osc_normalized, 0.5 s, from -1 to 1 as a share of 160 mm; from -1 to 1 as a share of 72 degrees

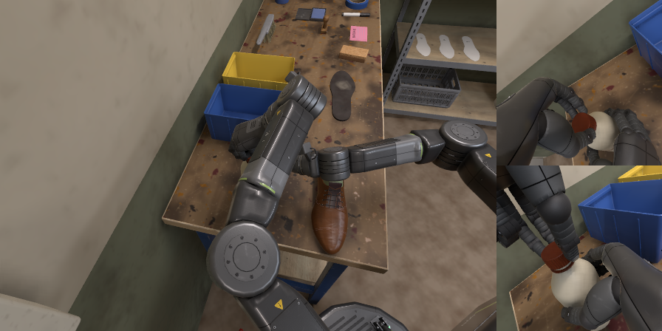R 607 111 91, 17 82 -54, 98 -20 0, 57, tips 16 11 124, 21 82 125, 4 85 125, -12 84 122, -28 78 109. L 609 108 173, 0 0 -100, -62 -78 0, 23, tips 21 -27 124, 23 -64 125, 5 -65 124, -10 -43 56, -22 -42 51. Camera 228 308 721, 52 -26 -81, -51 -86 -6

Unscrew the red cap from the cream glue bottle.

[0.000, -0.006, 0.000, 0.000, 0.000, 0.000, 0.11, 0.000, 0.000, 0.000, 0.000, 0.000, 0.000, 0.000, 0.000, 0.000, 0.000, 0.000, 0.000, 0.000, 0.000, 0.000, -0.005, -0.006, 0.006, -0.001, -0.005, 0.234, 0.76, 0.000, 0.225, 0.093, 0.016, -0.125, 0.045, -0.002, -0.108, 0.051, 0.000, 0.000, 0.000, 0.000, 0.000, 0.000]
